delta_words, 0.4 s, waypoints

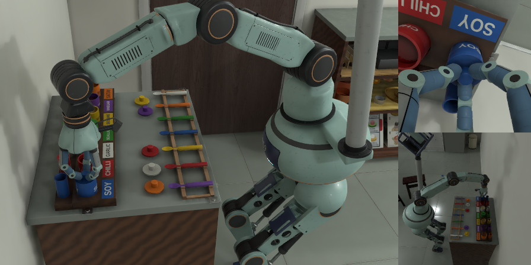R -251 693 807, 0 100 0, -5 0 -100, 11, tips 0 -12 145, 12 7 145, -12 7 145. Base. Camera 776, 2 57 82, 100 -4 0

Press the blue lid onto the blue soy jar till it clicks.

R up 10 tipaway 0 open 15t500527482i467480471m533481471 B500500500
